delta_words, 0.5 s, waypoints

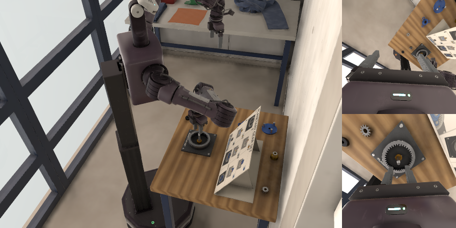R 52 1308 1263, 0 100 0, 59 0 -81, 33. L 177 948 1589, 0 100 0, 26 0 -96, 110. Base. Camera 1428, -5 68 73, 100 7 0

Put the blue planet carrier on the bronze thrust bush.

R near 2 tipaway 0 L up 1 near 3 tipaway 0 B506508536
